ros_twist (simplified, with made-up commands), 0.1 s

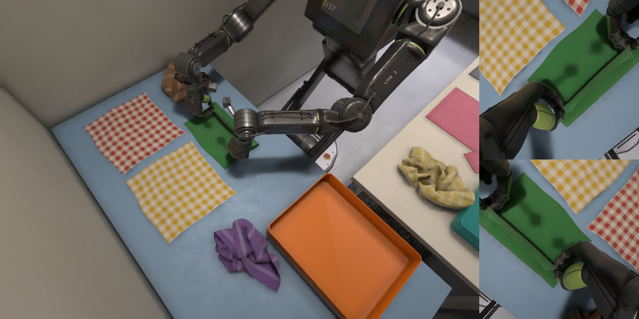R 502 -164 31, -66 1 -75, 74 18 -65, 0, tips 16 45 121, 23 58 124, 6 55 124, -10 42 56, -22 42 51. L 501 43 31, -67 0 -74, -73 17 66, 0, tips 16 -45 121, 23 -57 124, 6 -55 124, -10 -43 56, -22 -42 51. Base. Camera 869 363 830, -34 -32 -88, -76 65 5

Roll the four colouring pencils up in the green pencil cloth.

right_twist: {linear: {x: 0.010, y: -0.002, z: 0.016}, angular: {x: 0.00, y: 0.00, z: 0.00}}
right_gripper: {position: 0.024}
right_thumb: {thumb_x: 0.000, thumb_y: -0.092, thumb_z: -0.001}
right_index: {index_x: 0.011, index_y: 0.050, index_z: 0.000}
right_middle: {middle_x: 0.000, middle_y: 0.053, middle_z: 0.008}
right_ring: {ring_x: 0.000, ring_y: 0.000, ring_z: 0.000}
right_little: {little_x: 0.009, little_y: -0.020, little_z: 0.032}
left_twist: {linear: {x: 0.008, y: 0.001, z: 0.018}, angular: {x: 0.00, y: 0.00, z: 0.00}}
left_gripper: {position: 0.023}
left_thumb: {thumb_x: 0.000, thumb_y: 0.079, thumb_z: 0.010}
left_index: {index_x: 0.001, index_y: -0.053, index_z: 0.010}
left_middle: {middle_x: -0.005, middle_y: -0.063, middle_z: 0.010}
left_ring: {ring_x: 0.000, ring_y: 0.013, ring_z: 0.054}
left_little: {little_x: -0.001, little_y: -0.008, little_z: 0.022}
cmd_vel: {linear: {x: 0.000, y: 0.000}, angular: {z: 0.00}}
